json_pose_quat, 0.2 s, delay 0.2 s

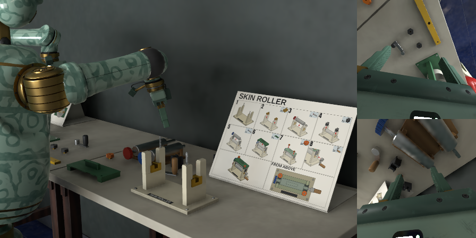R 622 -83 146, 18 -15 -97, 60 80 -1, 62. L 400 298 233, 0 -1 -100, -71 70 -1, 110. Base. Camera -495 -1299 547, 68 70 -23, 71 -70 -1
{"right": {"position": [0.622, -0.083, 0.146], "rotation": [0.112, 0.313, 0.942, -0.045], "gripper": 0.062}, "left": {"position": [0.400, 0.298, 0.233], "rotation": [0.002, 0.384, -0.923, 0.006], "gripper": 0.110}, "base": [0.000, 0.000, 0.000]}

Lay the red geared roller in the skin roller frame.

{"right": {"position": [0.616, -0.003, 0.106], "rotation": [0.117, 0.054, 0.992, -0.006]}}
